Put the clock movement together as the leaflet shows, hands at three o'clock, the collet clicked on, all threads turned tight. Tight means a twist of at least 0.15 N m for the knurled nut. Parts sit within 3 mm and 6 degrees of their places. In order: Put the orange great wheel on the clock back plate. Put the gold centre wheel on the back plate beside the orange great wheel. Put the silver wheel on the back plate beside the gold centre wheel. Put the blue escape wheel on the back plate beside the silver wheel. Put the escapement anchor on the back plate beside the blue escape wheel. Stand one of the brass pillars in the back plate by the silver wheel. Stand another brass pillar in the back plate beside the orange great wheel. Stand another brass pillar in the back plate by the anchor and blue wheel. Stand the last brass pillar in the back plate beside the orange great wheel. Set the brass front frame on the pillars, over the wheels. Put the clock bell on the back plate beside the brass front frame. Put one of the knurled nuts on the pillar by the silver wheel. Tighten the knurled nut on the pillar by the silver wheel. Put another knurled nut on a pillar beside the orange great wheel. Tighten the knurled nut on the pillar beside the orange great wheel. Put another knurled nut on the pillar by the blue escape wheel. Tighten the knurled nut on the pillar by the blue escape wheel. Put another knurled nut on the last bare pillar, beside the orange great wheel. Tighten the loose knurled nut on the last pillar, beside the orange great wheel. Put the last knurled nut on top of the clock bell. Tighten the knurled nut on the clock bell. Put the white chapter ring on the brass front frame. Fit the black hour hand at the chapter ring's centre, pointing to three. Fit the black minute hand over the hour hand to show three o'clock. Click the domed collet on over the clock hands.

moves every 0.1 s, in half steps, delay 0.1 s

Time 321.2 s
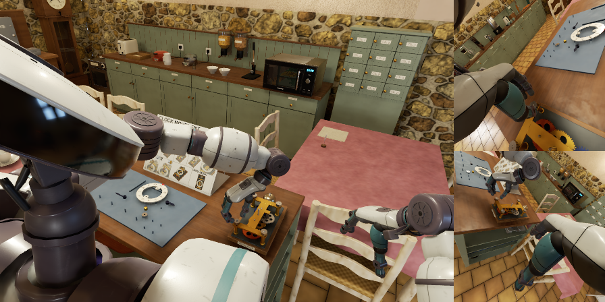C530 R593640376500600500479500598119t521486652i530630654m506630655e596647257 L511673439497600498589503545030t522467653i534417655m509417654e434589430

L436500517499444498500e416508520
L432502518499442498500e410504519
L434500517499442498500e405506514
L436500515500442500500e402510511
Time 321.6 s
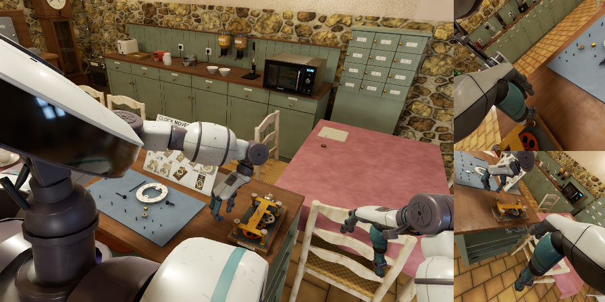C530 R593640376500600500479500598119t521486652i530630654m506630655e596647257 L499673442498600499568502574031t522468653i534417655m509417654e420590433

L434498515500442500500e399506508
L434502515499442498500e395506502
L434500517499440498500e392504497
L434498517499440498500e390502491
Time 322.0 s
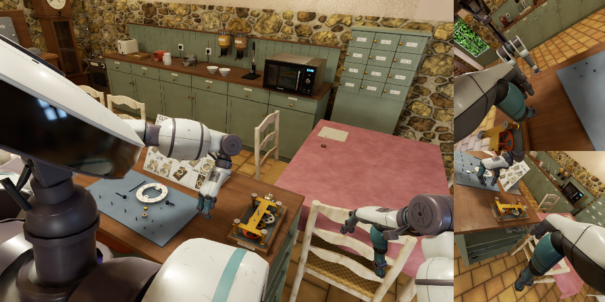C530 R593640376500600500479500598119t521486652i530630654m506630655e596647257 L486673445499600500531501595031t521468653i534417655m509417654e399591435

L432502516499442498500e389504487
L434500517499442498500e388502482
L434502517499442498500e389502477
L434502515499442496500e389500471
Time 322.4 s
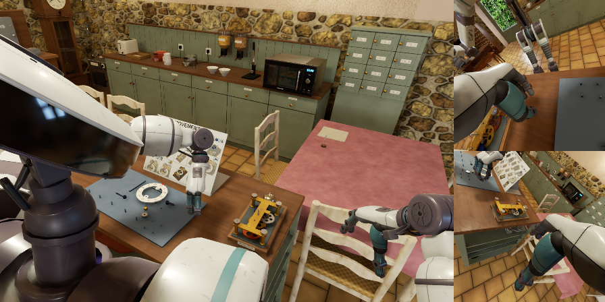C530 R593640376500600500479500598119t521486652i530630654m506630655e596647257 L470673449499600500483500599031t521468653i534417655m509417654e371591431

L434500515499442496500
L434498517501442498500
L434502515499442498500
L434502515499442496500e399494452
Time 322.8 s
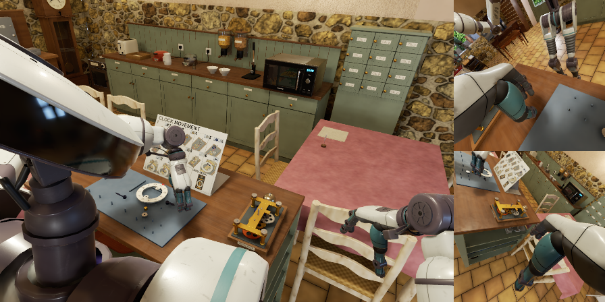C530 R593640376500600500479500598119t521486652i530630654m506630655e596647257 L456673452500600501443500582031t521468653i534417655m509417654e349591423

L434500515499442496500e404488448
L434500517499442498500e407488445
L434500517499442498500e413492442
L434510515499442496500e418494441
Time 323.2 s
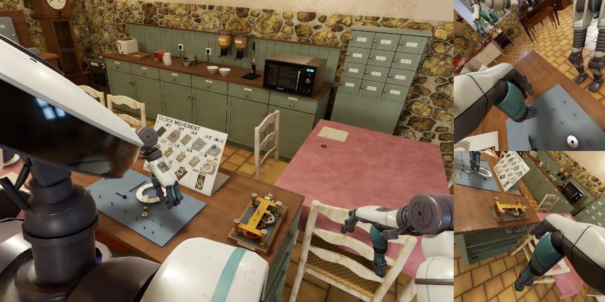C530 R593640376500600500479500598119t521486652i530630654m506630655e596647257 L444673455501600500417501556031t521468653i534417655m509417654e334589416

L434520515501442496500
L434540515499442498500
L434556515499442498500
L439564514499448498500
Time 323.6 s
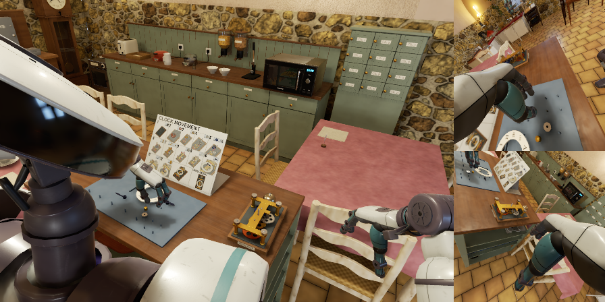C530 R593640376500600500479500598119t521486652i530630654m506630655e596647257 L429679459502600500401502510031t521468653i534417655m509416654e316589401

L449568511499456498500e469506467
L465556509501470498500
L483536505502486499500
L496520501
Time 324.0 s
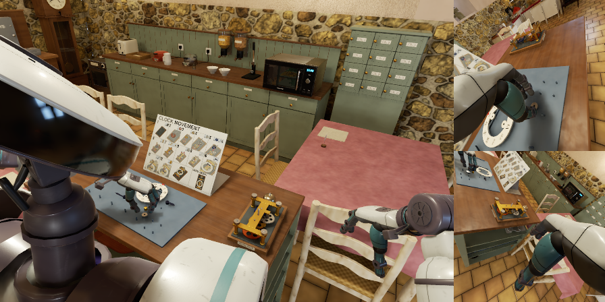C530 R593640376500600500479500598119t521486652i530630654m506630655e596647257 L419691462504600500402504482031t521468653i534417655m509417654e311591396

hold
L500502500
hold
hold
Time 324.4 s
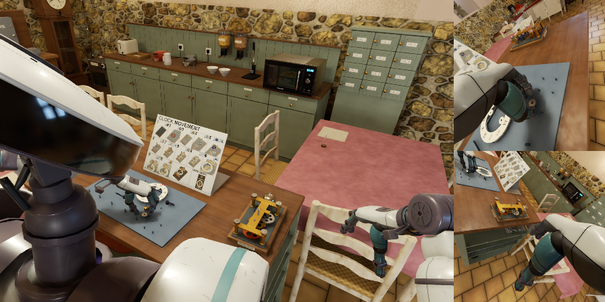C530 R593640376500600500479500598119t521486652i530630654m506630655e596647257 L419693462503600500402503481031t521468653i534417655m509416654e312591396

hold
L502508501
L502516501
L502520499
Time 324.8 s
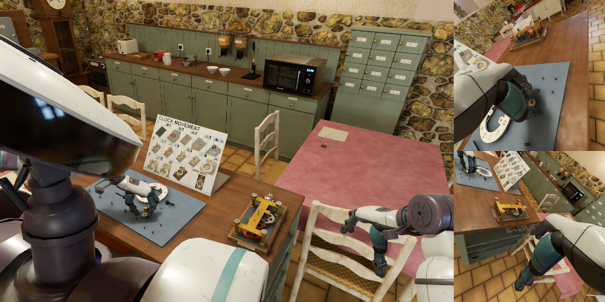C530 R593640376500600500479500598119t521486652i530630654m506630655e596647257 L419695462503600500402503482031t521468653i534417655m509416654e312592397

L500518500t500497500i500503500m500501500
L500512500t500494500i500506500m500504500
Li500506500
Lt500494500i500506500m500504501
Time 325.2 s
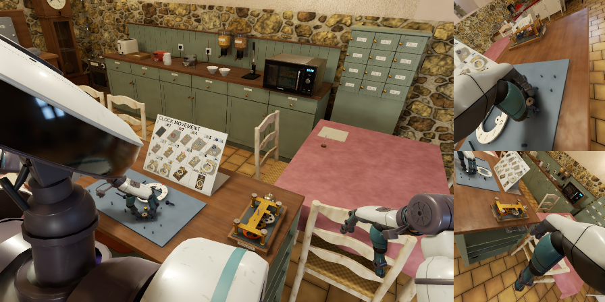C530 R593640376500600500479500598119t521486652i530630654m506630655e596647257 L419697462503600501402503481023t521464654i534422655m509420654e313593397

Lt500494499i500506499m500504500
Lt500494500i500506500m500505500
Lt500499500i500501500m500506500
Lt500499500i500501500m500501500
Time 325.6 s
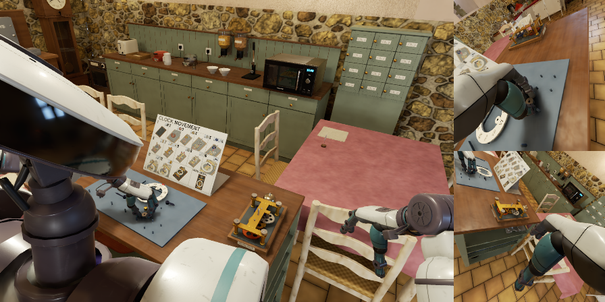C530 R593640376500600500479500598119t521486652i530630654m506630655e596647257 L419697462503600501402503481016t521461654i534426655m509424655e313593397

Lt500494498i499502499m500501499
Lt501489496i499505498m500503497
Lt501487496i499506498m500505497
L500496500
L501486502502498499500i499506498m500506498
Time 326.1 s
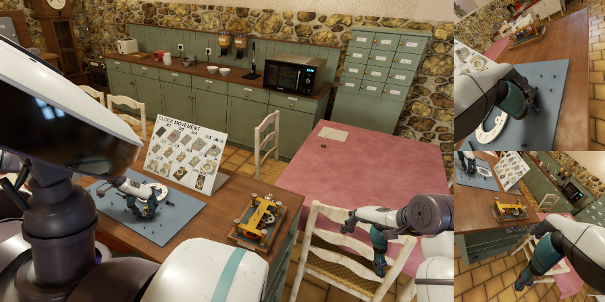C530 R593640376500600500479500598119t521486652i530630654m506630655e596647257 L419697462503600500402503481013t521459653i534427655m509424654e313593397

L509466502502494499500
L523446502500490500500e499472502
L549436506498480501500
L571434511498468501500
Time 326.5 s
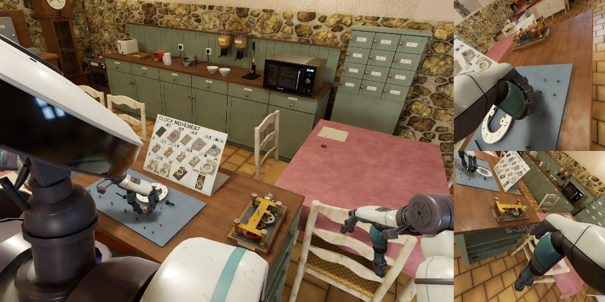C530 R593640376500600500479500598119t521486652i530630654m506630655e597647257 L422688462503600501403503476013t521459653i534427654m509424654e313588398

L582438512498464501500
L582442512500464500500e531494531
L586452513501462502500e538520534
L590468514501458502500e550534543
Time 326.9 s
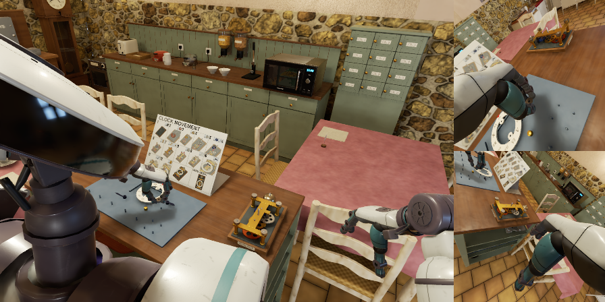C530 R593641376500600500479500598119t521486652i530630654m506630655e597647257 L439676465502600501413502451013t521459653i534427654m509424654e320587405

L599478516502454499500
L605494514500452500500
L610496517502452499500
L609502515502450501500e613528562
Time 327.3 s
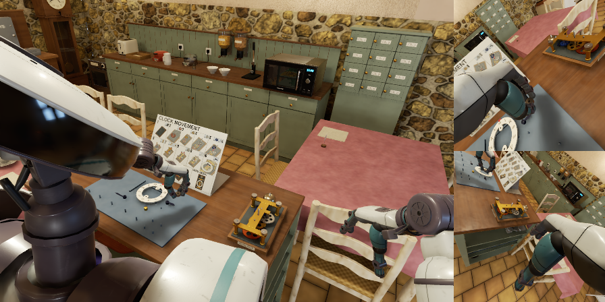C530 R593640376500600500479500598119t521486652i530630654m506630655e597647257 L461672468501600500434501425013t521459653i534427654m509424654e337593417

L609502515502450501500e625526561
L609500515502452501500e632524555
L609506513501452502500e639528549
L609502515501450502500e647522540
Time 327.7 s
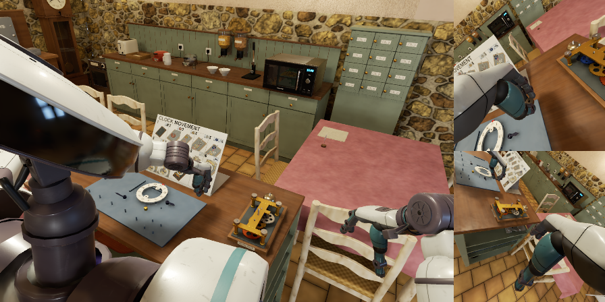C530 R593640376500600500479500598119t521486652i530630654m506630655e597647257 L481672471501600501460501408013t521459653i534427654m509424654e357597426

L607502514501450502500e653520531
L607502514503452503500e656518520
L609504513503452503500e660520510
L609504513501452502500e663518499
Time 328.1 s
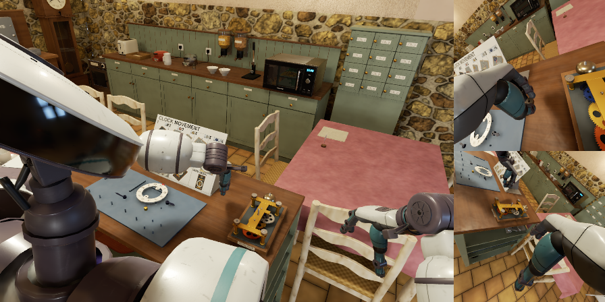C530 R593640376500600500479500598119t521486652i530630654m506630655e597646257 L506672475500600501500501400013t521459653i534427654m509424654e396602433

L609504513501450502500e667502490
L607500514503450503500e670494479
L606502512503452503500e670502464
L602504511502454501500e666508449
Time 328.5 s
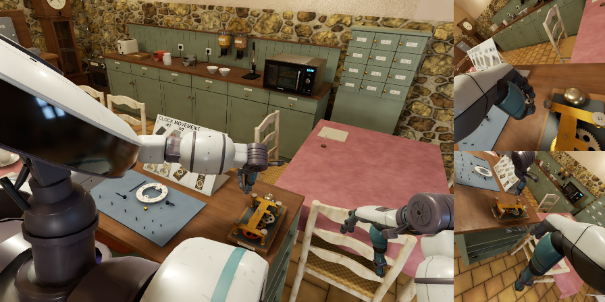C530 R593640376500600500479500598119t521486652i530630654m506630655e597647257 L529672478498600501536502407013t521459653i534427654m509424654e432603429

L594502511502458501500e661504438
L581506510502464501500t503489497e651502428
L566514506502470501500e628502430
L538516503502482501500e580504450
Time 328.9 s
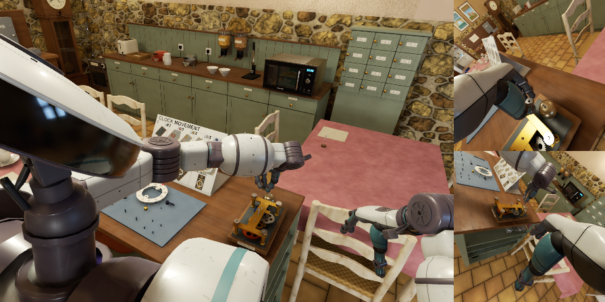C530 R593640376500600500479500598119t521486652i530630654m506630655e597646257 L548673481497600501561502421013t522459653i534427654m509424654e463603414

L512520499e533508475
hold
hold
hold
